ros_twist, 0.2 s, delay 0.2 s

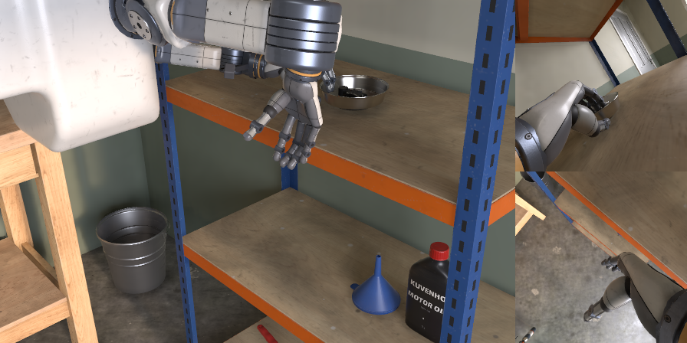R 209 -227 1087, -68 13 -72, 73 18 -66, 96, tips 15 -12 123, 21 106 124, 4 106 125, -13 107 122, -28 104 102. L 513 -66 1064, 31 -68 -67, -41 54 -73, 22, tips 15 -28 124, 22 -66 125, 5 -65 125, -12 -66 121, -27 -68 109. Camera -421 -962 1529, 57 69 -45, 76 -65 -4

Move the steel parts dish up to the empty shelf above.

right_twist: {linear: {x: 0.000, y: 0.000, z: 0.000}, angular: {x: 0.00, y: 0.00, z: 0.00}}
right_gripper: {position: 0.096}
right_thumb: {thumb_x: 0.000, thumb_y: 0.000, thumb_z: 0.000}
right_index: {index_x: 0.000, index_y: 0.000, index_z: 0.000}
right_middle: {middle_x: 0.000, middle_y: 0.000, middle_z: 0.000}
right_ring: {ring_x: 0.000, ring_y: 0.000, ring_z: 0.000}
right_little: {little_x: 0.000, little_y: 0.000, little_z: 0.000}
left_twist: {linear: {x: -0.030, y: 0.020, z: 0.095}, angular: {x: 0.00, y: 0.00, z: 0.00}}
left_gripper: {position: 0.023}
left_thumb: {thumb_x: 0.000, thumb_y: 0.006, thumb_z: 0.000}
left_index: {index_x: -0.005, index_y: -0.005, index_z: 0.000}
left_middle: {middle_x: 0.000, middle_y: -0.005, middle_z: 0.000}
left_ring: {ring_x: 0.000, ring_y: -0.005, ring_z: 0.000}
left_little: {little_x: 0.000, little_y: -0.005, little_z: 0.000}
